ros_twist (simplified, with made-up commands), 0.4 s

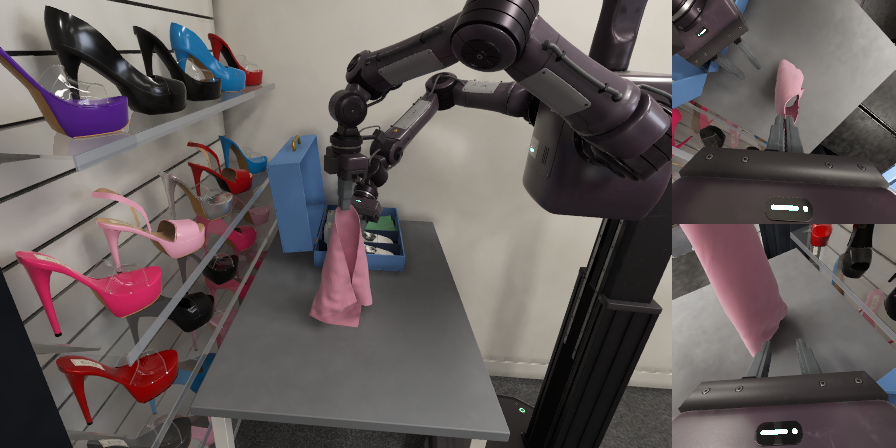R 556 -13 164, 24 66 -71, 94 -33 0, 36. L 552 95 310, 0 0 -100, -58 81 0, 2. Base. Camera 436 890 629, 15 -90 -42, -98 -17 2

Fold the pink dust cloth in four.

right_twist: {linear: {x: 0.000, y: 0.000, z: 0.000}, angular: {x: 0.00, y: 0.00, z: 0.00}}
right_gripper: {position: 0.036}
left_twist: {linear: {x: 0.001, y: 0.000, z: -0.001}, angular: {x: 0.00, y: 0.00, z: 0.00}}
left_gripper: {position: 0.000}
cmd_vel: {linear: {x: 0.000, y: 0.000}, angular: {z: 0.000}}
